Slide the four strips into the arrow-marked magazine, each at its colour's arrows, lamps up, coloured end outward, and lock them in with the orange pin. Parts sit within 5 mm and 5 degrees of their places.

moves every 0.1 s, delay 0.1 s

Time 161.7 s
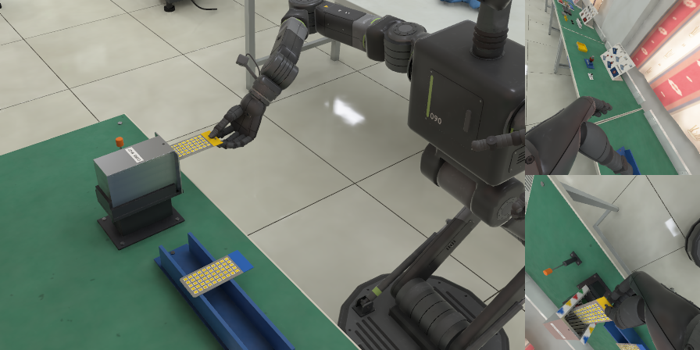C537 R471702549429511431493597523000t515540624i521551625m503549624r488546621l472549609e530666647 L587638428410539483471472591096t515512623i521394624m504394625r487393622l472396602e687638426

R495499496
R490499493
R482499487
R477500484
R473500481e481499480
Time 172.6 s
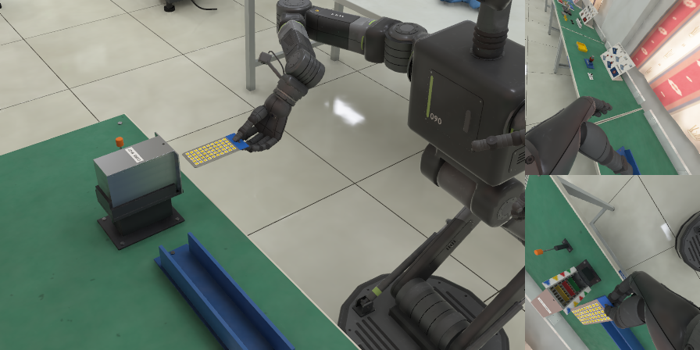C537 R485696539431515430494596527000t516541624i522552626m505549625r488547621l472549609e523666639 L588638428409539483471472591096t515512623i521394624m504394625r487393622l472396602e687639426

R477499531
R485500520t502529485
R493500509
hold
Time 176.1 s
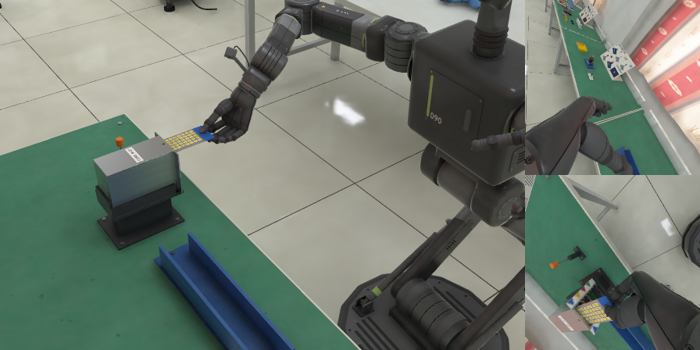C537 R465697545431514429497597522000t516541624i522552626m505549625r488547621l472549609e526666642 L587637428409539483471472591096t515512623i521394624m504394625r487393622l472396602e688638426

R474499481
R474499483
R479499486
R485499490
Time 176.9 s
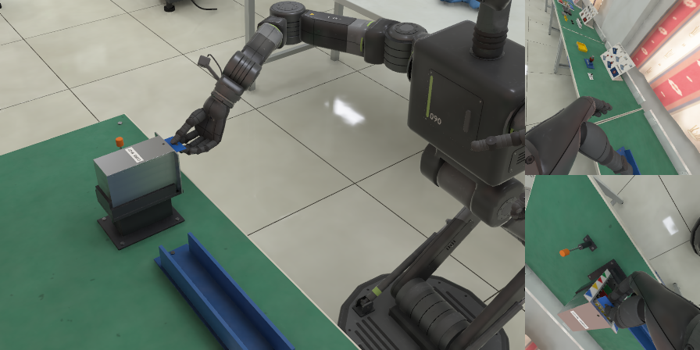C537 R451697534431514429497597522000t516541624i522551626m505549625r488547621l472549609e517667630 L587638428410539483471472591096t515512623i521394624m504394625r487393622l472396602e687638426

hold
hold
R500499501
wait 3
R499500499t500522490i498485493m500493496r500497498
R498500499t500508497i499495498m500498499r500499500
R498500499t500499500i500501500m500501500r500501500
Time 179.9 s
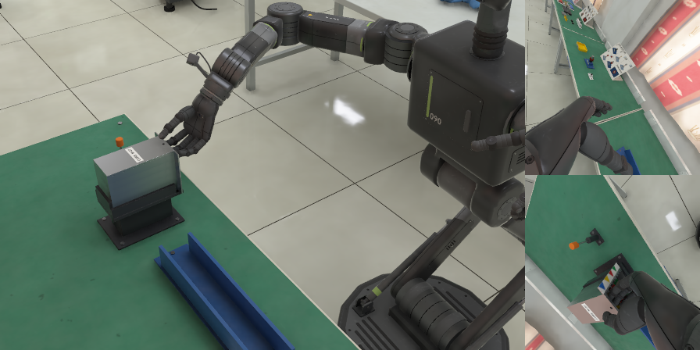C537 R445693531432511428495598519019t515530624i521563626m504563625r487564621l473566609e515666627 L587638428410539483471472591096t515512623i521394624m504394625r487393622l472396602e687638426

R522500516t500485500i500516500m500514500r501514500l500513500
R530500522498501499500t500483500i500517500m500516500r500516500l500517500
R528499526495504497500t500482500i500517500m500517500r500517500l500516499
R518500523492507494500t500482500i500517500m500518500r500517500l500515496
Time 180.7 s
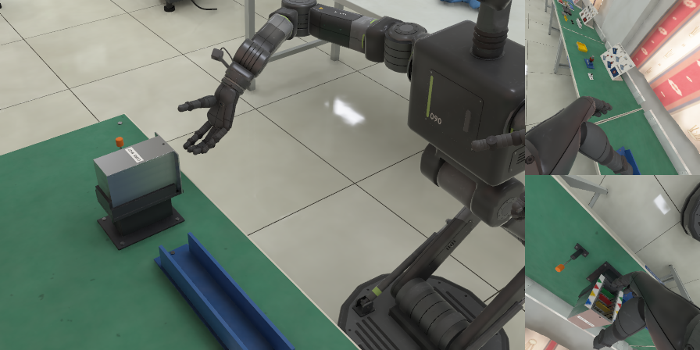C537 R456693545423508436508600503096t515491624i521602625m504603626r487602622l473598606e525666641 L587638428410539483471472591096t515512623i521394624m504394625r487393622l472396602e687638426

R492500511486511491500
R493500510488510492500l499504498
R494500508491508493500
R496499505494505495500
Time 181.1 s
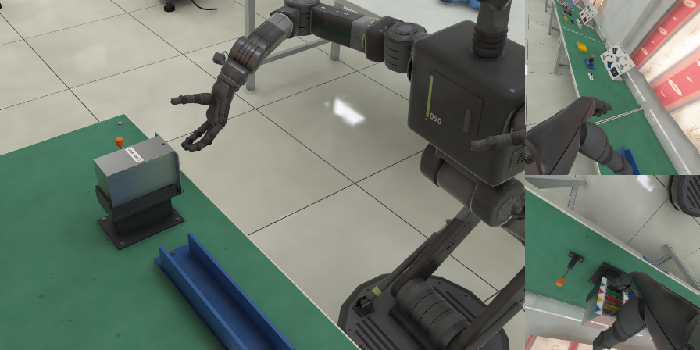C537 R453693550416507446518597484096t515490623i522603625m504605625r487605622l473601604e527666643 L587638428410539483471472591096t515512623i521394624m504394625r487393622l472396602e687638426

R498499502497503498500
hold
R500500500500500500500
hold
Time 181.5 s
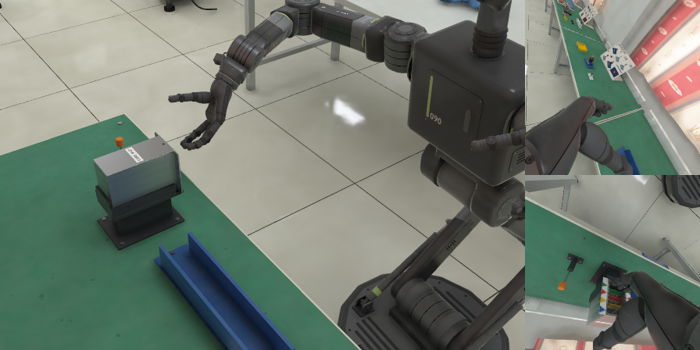C537 R452693551414508449521596479096t515490623i522604625m504605625r487605622l472602603e527666643 L587638428410539483471472591096t515512623i521394624m504394625r487393622l472396602e687638426

R500500500
hold
hold
hold
R500499499
hold
R500499499
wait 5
Ri499501500m500499500
Rt501499500i498501500m500483498r500493501l500499500
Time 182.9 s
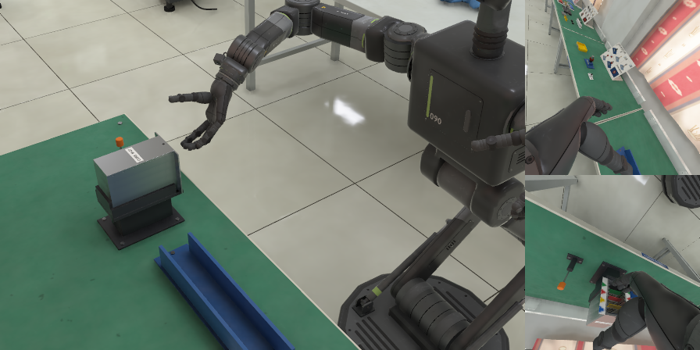C537 R452693550414508449521596479096t515490623i522604625m504605625r487605622l472602603e527666643 L587638428410539483471472591096t515512623i521394624m504394625r487393622l472396602e687638426

Ri496501500m500457486r500462495l501480506
Rt500498499i495501499m501446463r502442473l505450497
Rm502463456r503449449l507441469
Rt500499500m501484470r505476456l505464453
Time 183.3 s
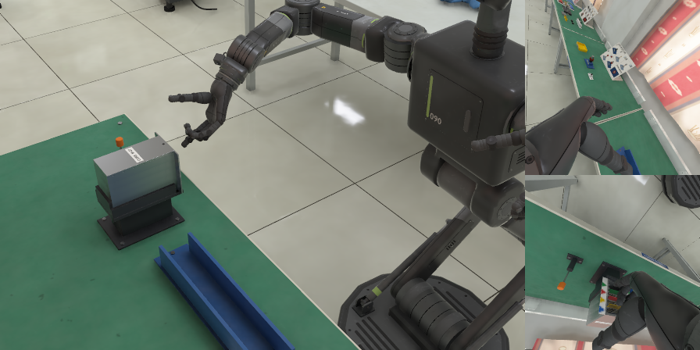C537 R452693550414508449521596479074t515489623i517603625m505551599r487552604l474561606e527666643 L587638428410539483471472591096t515512623i521394624m504394625r487393622l472396602e687638426

Ri499503499m501496489r501496474l503489463
Rm500498494r500500491l500500486
Rr500500496l501500495
R499500500499501500500t500505501i500493501l500501497
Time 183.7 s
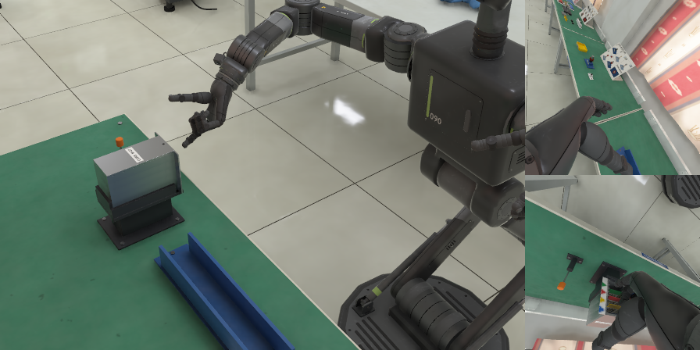C537 R452693551414508449521596479072t515488623i515605624m506543576r491540567l479538562e527666643 L587638428410539483471472591096t515512623i521394624m504394625r487393622l472396602e687638426

R499500500497502498500t500511501i500489501l500501498
R497500502495504496500t500515501i500489501
R495499504491507494500t500513500i500489500
R493499505489510492500t500512500i500487500
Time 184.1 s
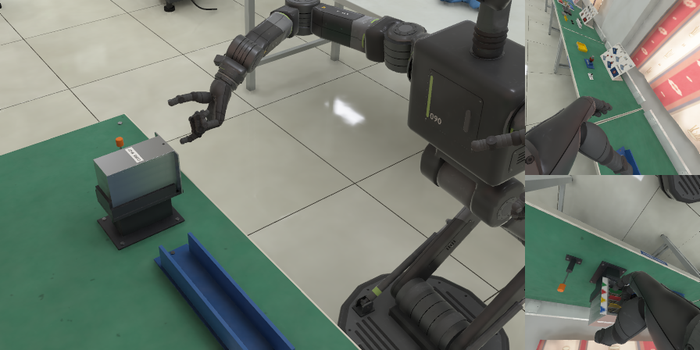C537 R451693551413508452523594474052t516501624i515593625m506543575r491540566l479539560e527666643 L587638428410539483471472591096t515512623i521394624m504394625r487393622l472396602e687638426

R492499506487512491500t500513500i500488500
R491499506486512490500t500513500i500488500
R491499506486512490500t500501500i500499500
R491499507486512490500t500507499i501491499m500500498r499500499l500500499e500497500
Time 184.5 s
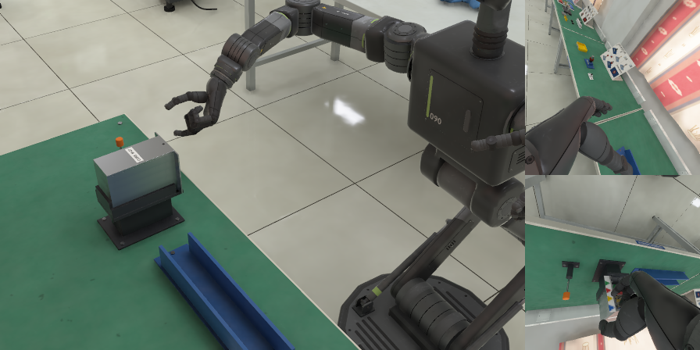C537 R448693554408512464529585455029t516516624i515577625m506543575r491540566l479539560e527667644 L587638428410539483471472591096t515512623i521394624m504394625r487393622l472396602e687638426

R492499506486512491500t500499500i500498500m500500499r499500500l501500500
R491498506486512491500t499503500i499496500
R491498506486512491500t500502500i500498500
R491498506486511490500t501516497i502485497m500500498r500500498l500500498
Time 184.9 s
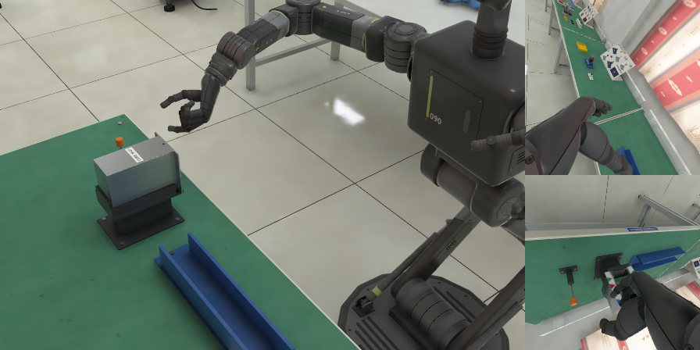C537 R444693557405518476530571436026t515518624i515574625m506543574r490540566l479539560e528666644 L587638428410539483471472591096t515512623i521394624m504394625r487393622l472396602e687638426

R491500506486511490500t500501500i500499500m500500501r501500500l499500500
R489501505486512490500t500505500i500496500m500500501r500500499l500501500
R488501503486512491500t499494501i498507501r500500501l500500501
R487502501486512491500
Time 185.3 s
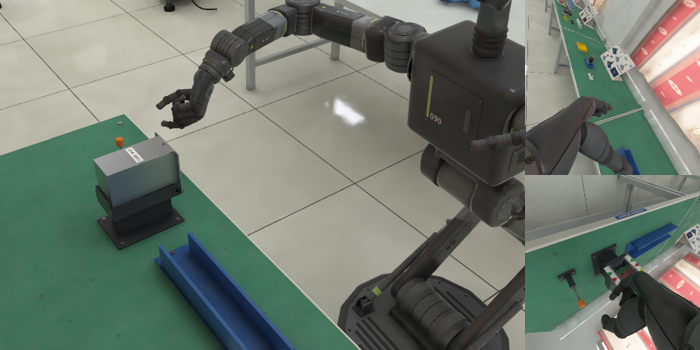C537 R441693559405527487527554420016t515525624i516568625m506543574r490540565l478539559e527667644 L587638428410539483471472591096t515512623i521394624m504394625r487393622l472396602e687638426

R486504499486512490500
R485506497486512490500
R484507496486512490500
R482508494486512491500
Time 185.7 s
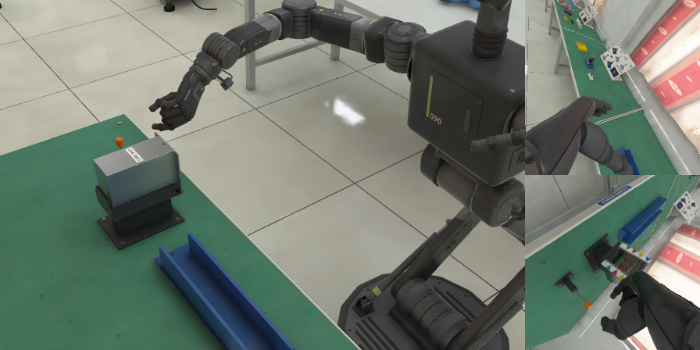C537 R435696559408538495519535408022t515521624i515573625m506543574r490540566l478539560e525668641 L587638428410539483471472591096t515512623i521394624m504394625r487393622l472396602e687638426

R481509493486512491500
R481510493486512491500
R481510493486512490500e489503485
R481509494487511491500
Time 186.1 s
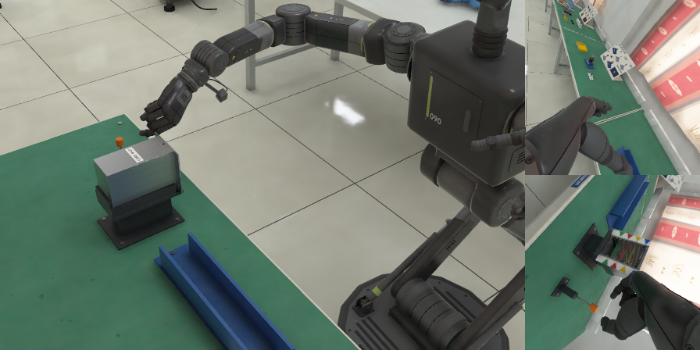C537 R428700557413549502507515401022t515521624i515573625m506543574r490540566l478539560e521670636 L587638428410539483471472591096t515512623i521394624m504394625r487393622l472396602e687638426

R480510494488510492500
R480512496491508494500
R479514498
R480513500498502499500
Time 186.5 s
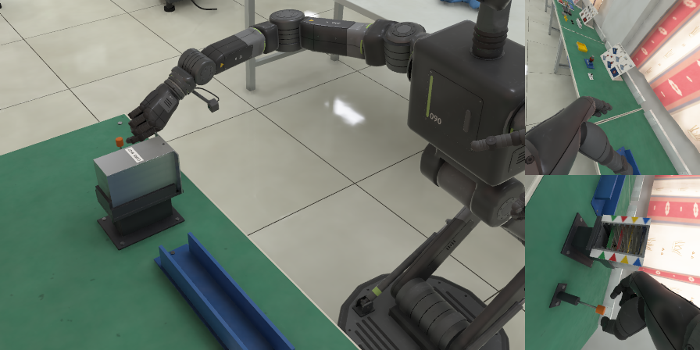C537 R421705555419558504495501400022t515521624i515573625m506543574r490540566l478539560e517672630 L587638428410539483471472591096t515512623i521394624m504394625r487393622l472396602e687638426

R483512501
R488507501
hold
R499500500
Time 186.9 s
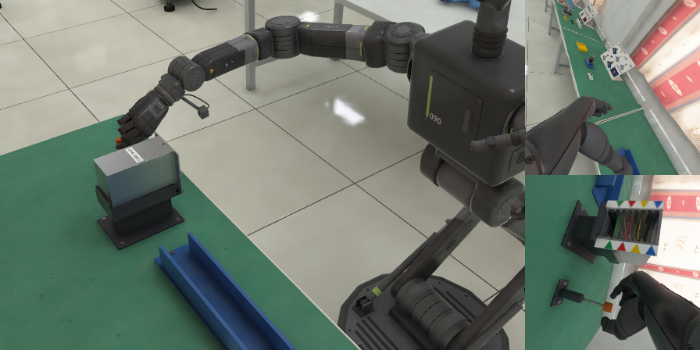C537 R415709556419559504494500400022t515521624i515573625m506543574r490540566l478539560e515674625 L587638428410539483471472591096t515512623i521394624m504394625r487393622l472396602e687638426

hold
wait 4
R499499500500499500500t500505500i500496500
hold
R499500500
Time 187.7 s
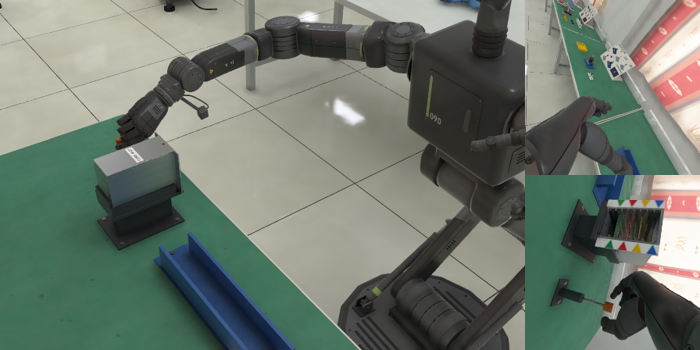C537 R415709556419559504495500400021t515522624i515572625m506543574r490540566l478539560e514675625 L587638428410539483471472591096t515512623i521394624m504394625r487393622l472396602e687638426

Rt500503500i500496500
Rt500503500
Rt500503500i500496500
Rt500503500i500496500
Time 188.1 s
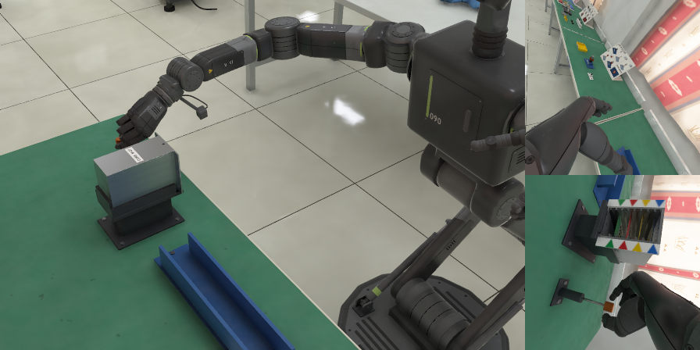C537 R415709556419559504495500400014t515527624i515568625m506543574r490540566l478539560e514675624 L587638428410539483471472591096t515512623i521394624m504394625r487393622l472396602e687638426

Rt500503500i500496500
Rt500503500i500496500
Rt500503500i500496500
Rt500503500i500496500
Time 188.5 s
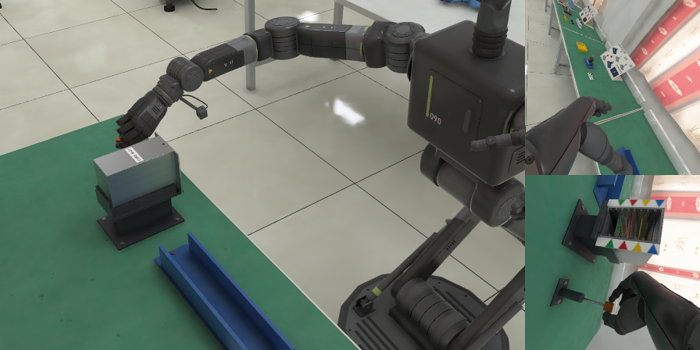C537 R415709556419559504495500400008t515530624i515563625m506543574r490540566l478539560e514675624 L587638428410539483471472591096t515512623i521394624m504394625r487393622l472396602e687638426

Rt500504500i501495500
Rt500502499i500497499
R500499500t500508498i501491497m500501498r500501498l501500498
Rt501514495i502486494m500500497r500500497
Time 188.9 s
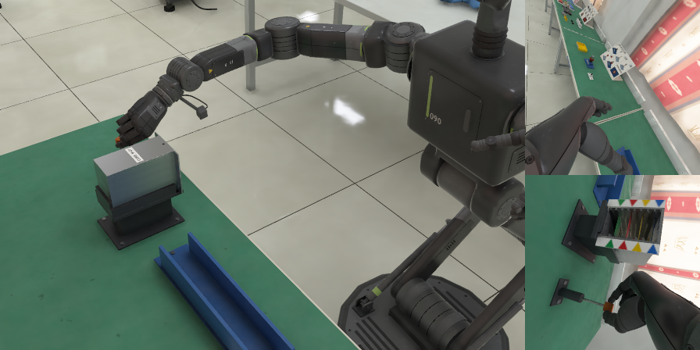C537 R415709556419559504495500400005t515532624i516561626m506543574r490540566l478539560e514675624 L587638428410539483471472591096t515512623i521394624m504394625r487393622l472396602e687638426

Rt501515495m500500497r500500497l501501497
Rt501516495i502486495m500500497r500500497
Rm500500497r500500497l501500498
Rm500500497r500500497l500500498
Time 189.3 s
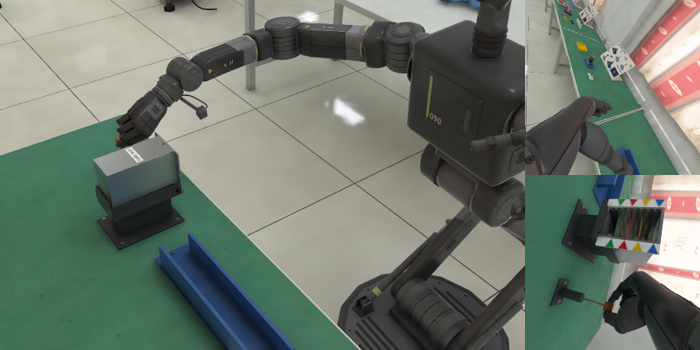C537 R414709556419559504495500400004t515533624i516559625m506544571r490540563l479540557e514675624 L587638428410539483471472591096t515512623i521394624m504394625r487393622l472396602e687638426

R501498500m500500497r500500497l500500498
hold
Rm500500497r500501497l500501498
hold
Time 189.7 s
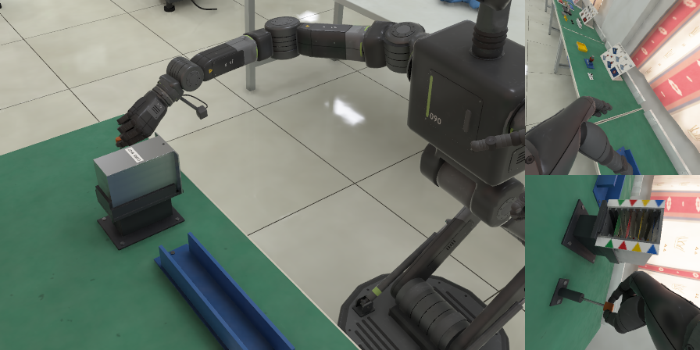C537 R415709556419559504495500400004t515533624i516560625m506544567r490540559l479540554e514675625 L587638428410539483471472591096t515512623i521394624m504394625r487393622l472396602e687638426

Rm500500497l500501498
hold
R500496500m500501498r500501499l500501499
R500490500
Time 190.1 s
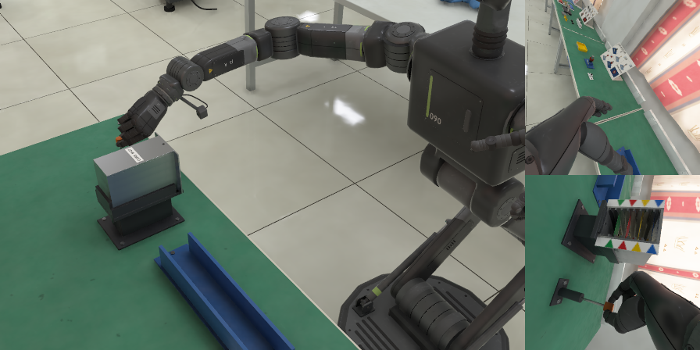C537 R415709556419559504495500400004t515533624i516560625m506544564r490541557l478541552e514675625 L587638428410539483471472591096t515512623i521394624m504394625r487393622l472396602e687638426

R500479500
R501467500t502515495r499501499
R501459500
R501455499
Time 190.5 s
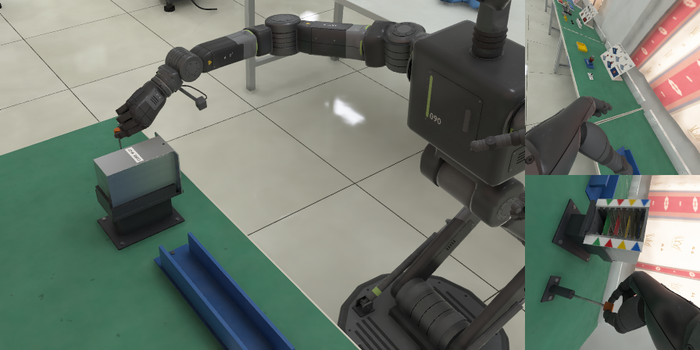C537 R415700556419559504495500400004t515533624i516560625m506545563r490542556l478542551e514673625 L587638428410539483471472591096t515512623i521394624m504394625r487393622l472396602e687638426

R505455495
R512453489
R520450484e498480499
R525449480
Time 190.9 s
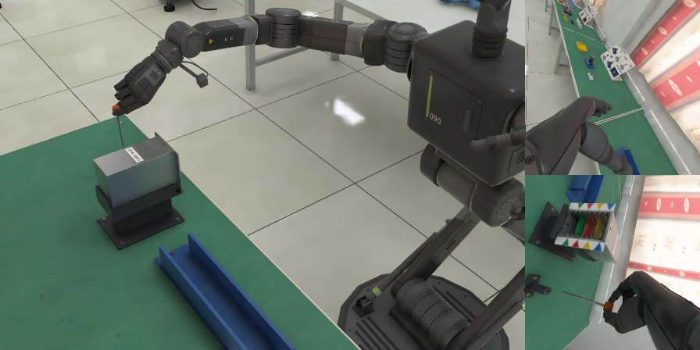C537 R417684553419559504495500400004t515533624i516560625m506545563r490542556l478542551e514668624 L587638428410539483471472591096t515512623i521394624m504394625r487393622l472396602e687638426

R528448477
R530450475
R532458473500497500500
R535470471500494500500
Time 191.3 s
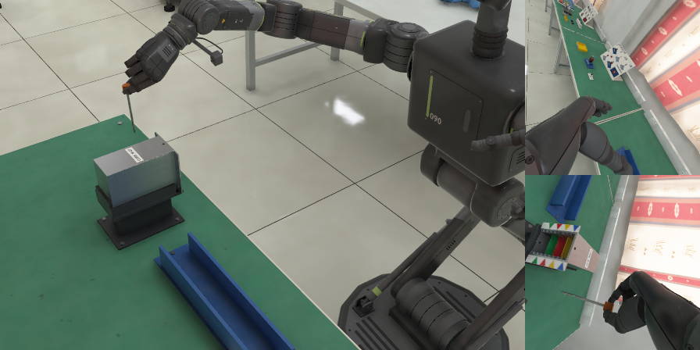C537 R428665545419559503496500400004t515533624i516560625m506545563r490542556l478542551e513660623 L587638428410539483471472591096t515512623i521394624m504394625r487393622l472396602e687638426

R536486470500491500500
R537496470500490500500
R532502475500490499500e500498500
R523503481500493499500
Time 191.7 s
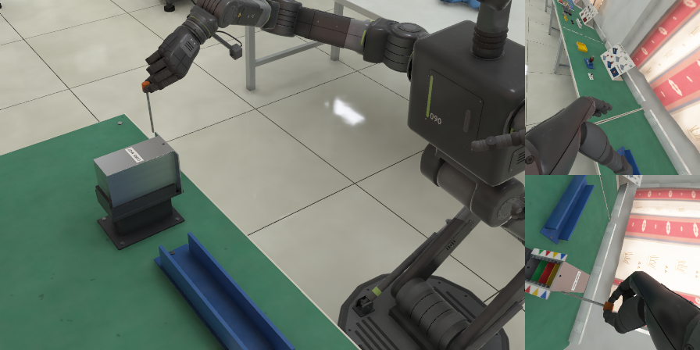C537 R441659533419558494507500400004t515533624i516560625m506545563r490542556l478542551e512658622 L587638428410539483471472591096t515512623i521394624m504394625r487393622l472396602e687638426

R513501489500495500500
R506500495500498500500
hold
hold
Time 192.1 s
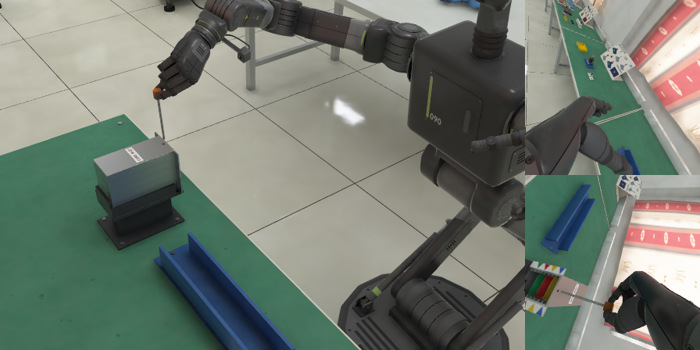C537 R446660529420559490512500401004t515533624i516560625m506545563r490542556l478542551e512658621 L587638428410539483471472591096t515512623i521394624m504394625r487393622l472396602e687638426

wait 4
R500501500
R501503500500500502500
R501505500499500503500
R501506500
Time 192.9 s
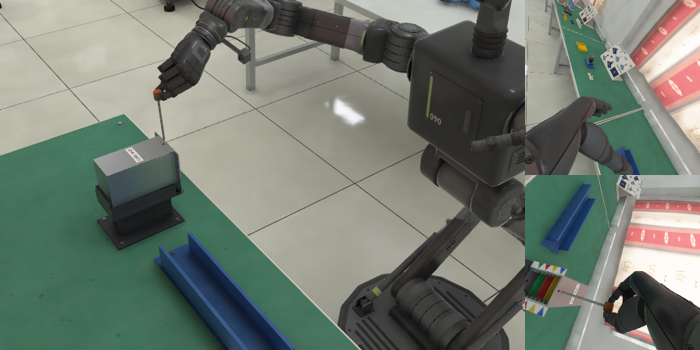C537 R447661529419558490512500401004t515533624i516560625m506545563r490542556l478542551e512658622 L587638428410539483471472591096t515512623i521394624m504394625r487393622l472396602e687638426

R500506500
R500506500
R500506500
R500506501
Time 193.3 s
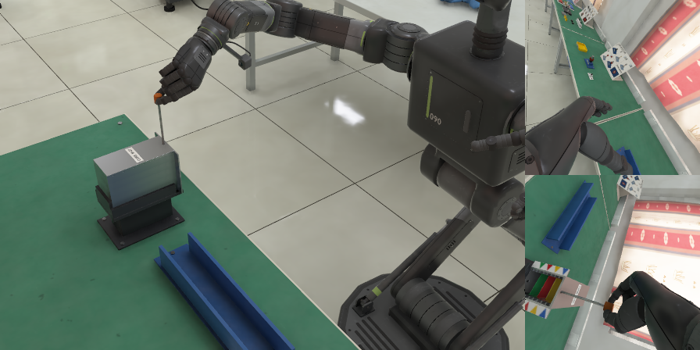C537 R446664529418557490512499401004t515533624i516560625m506545563r490542556l478542551e513659623 L587638428410539483471472591096t515512623i521394624m504394625r487393622l472396602e687638426

R500505501
hold
R500501500
hold
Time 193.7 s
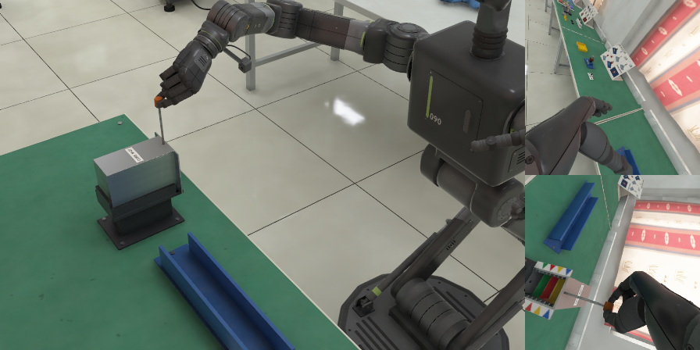C537 R446665529418557490512499401004t515533624i516560625m506545563r490542556l478542551e513660623 L587638428410539483471472591096t515512623i521394624m504394625r487393622l472396602e687638426

hold
R500504500
R500509500
R500516500
R501519500
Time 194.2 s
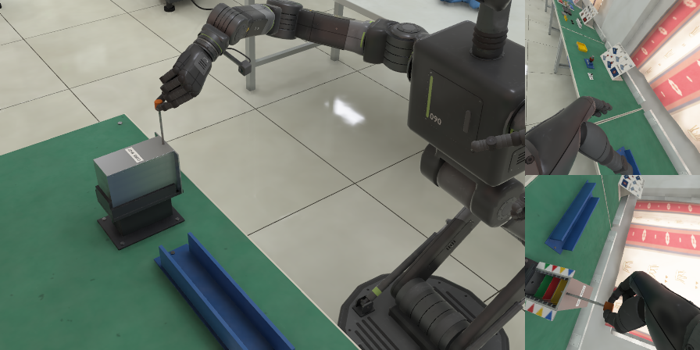C537 R446668529418557490512499401004t515533624i516560625m506545563r490542556l478542551e513661624 L587638428410539483471472591096t515512623i521394624m504394625r487393622l472396602e687638426

R501521500
R500521500
R500522501
R500522500
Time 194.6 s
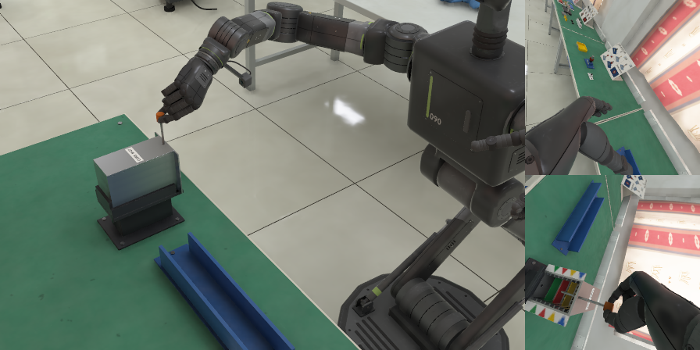C537 R446676529418557490512500401004t515533624i516560625m506545563r490542556l478542551e514664625 L587638428410539483471472591096t515512623i521394624m504394625r487393622l472396602e687638426

R500522500
R500520500e502504503
R500518501500500501500
R501513500
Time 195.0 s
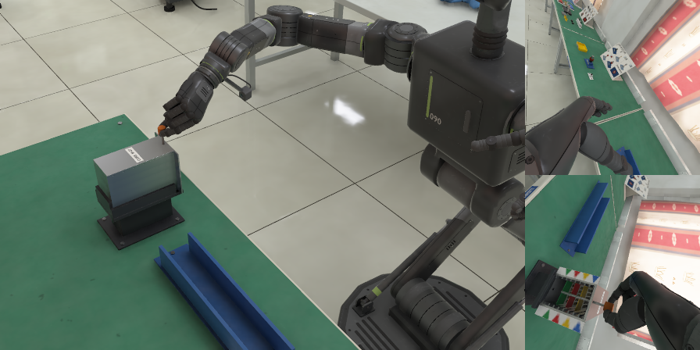C537 R446684529418557490512500401004t515533624i516560625m506545563r490542556l478542551e514667626 L587638428410539483471472591096t515512623i521394624m504394625r487393622l472396602e687638426

R501509500
hold
hold
hold
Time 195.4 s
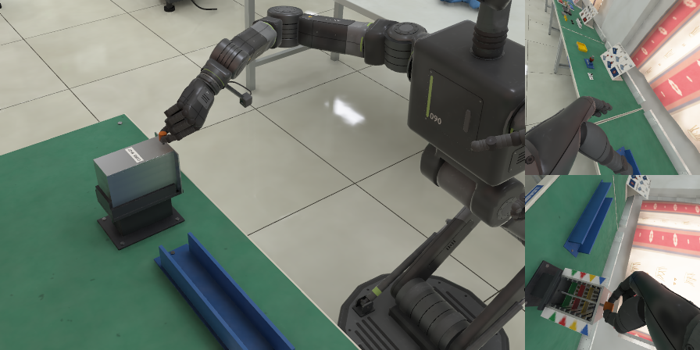C537 R447687529418556490512500401004t515533624i516560625m506545563r490542556l478542551e515668627 L587638428410539483471472591096t515512623i521394624m504394625r487393622l472396602e687638426

hold
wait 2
R500500500500500499500
R499502500
R499503500500500499500
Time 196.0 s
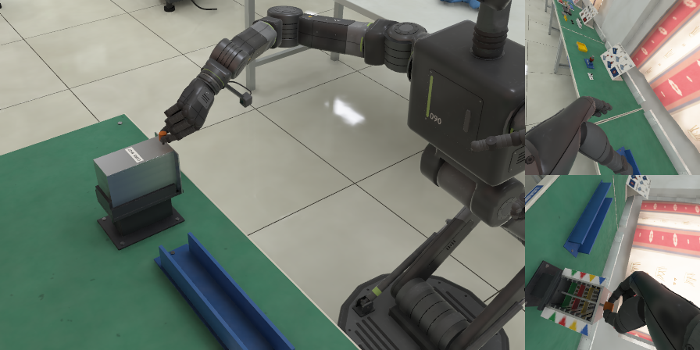C537 R447687529418556490512500401004t515533624i516560625m506545563r490542556l478542551e515668627 L587638428410539483471472591096t515512623i521394624m504394625r487393622l472396602e687638426

R500504500500500499500
R500504500
R500504500
R500503500
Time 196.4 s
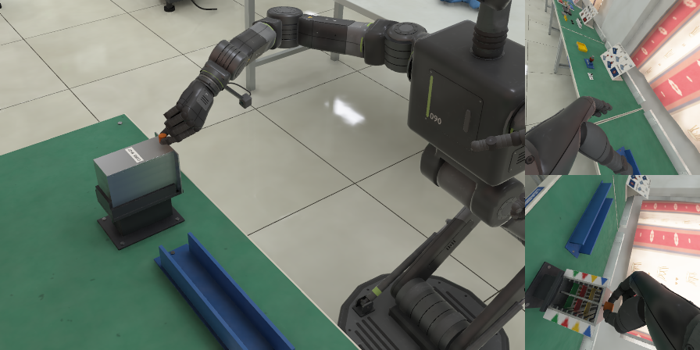C537 R446689529419557490512499401004t515533624i516560625m506545563r490542556l478542551e515668627 L587638428410539483471472591096t515512623i521394624m504394625r487393622l472396602e687638426

hold
hold
hold
Rt501511497i502489497
Rt500504499i500496499
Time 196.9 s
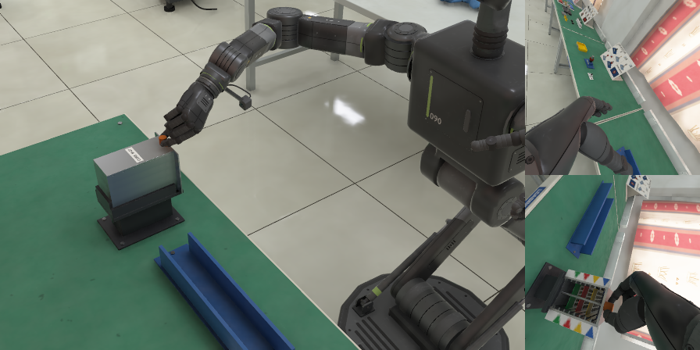C537 R446690529419557490512499401004t515533624i516560625m506545563r490542556l478542551e515668627 L587638428410539483471472591096t515512623i521394624m504394625r487393622l472396602e687638426

Rt500499500i500501500
Rt500499500
Rt500498500i500501500
Rt500498500i500502500
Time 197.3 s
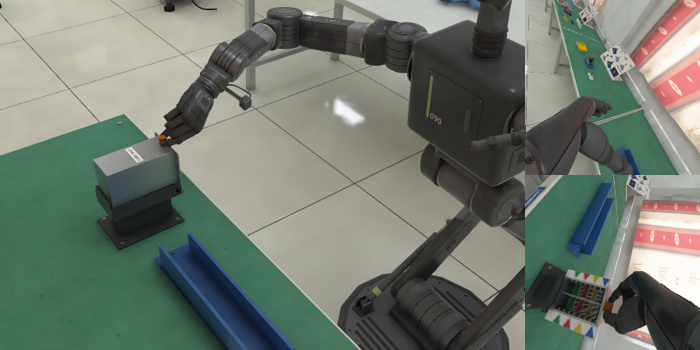C537 R446690529419557490512499401007t515531624i515562625m506545563r490542556l478542551e515668627 L587638428410539483471472591096t515512623i521394624m504394625r487393622l472396602e687638426

Rt500494500i499506500m500500502r500499501l500499501
Rt500489500i499511500r501497503l500500503
Rt500489500i500512500m500499507r500499506l500499504
Rm500499504r500499505
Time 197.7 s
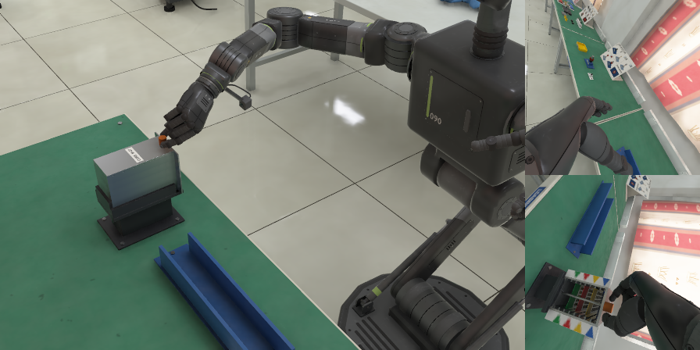C537 R446690529419557490512499401016t515525624i515568626m506545564r490541557l478541552e515668627 L587638428410539483471472591096t515512623i521394624m504394625r487393622l472396602e687638426

Rm500499507l501498504
Rt500498500i500501500m500500505r500500502
R501499500m500500505r500500502l501499503
R504497501m500500502r500500502
